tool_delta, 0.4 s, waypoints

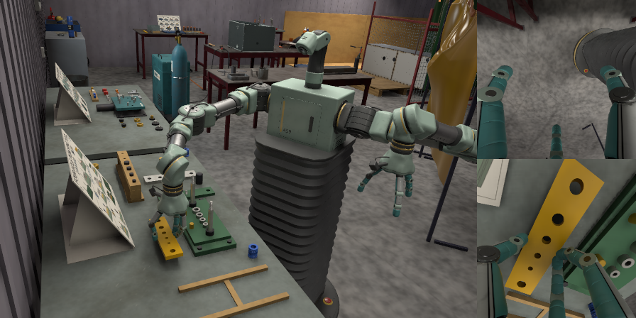R -156 710 980, 1 100 1, 91 -1 41, 31, tips 0 -57 146, 5 5 145, -5 5 146. L 476 526 959, 0 100 0, -82 0 58, 142, tips 0 82 147, 71 -41 147, -71 -41 147. Base. Camera 753, 3 41 91, 100 -7 0

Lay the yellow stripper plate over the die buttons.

R547597373501500500508t500538492i468480467m533479466 L498500500500500500500 B500500500
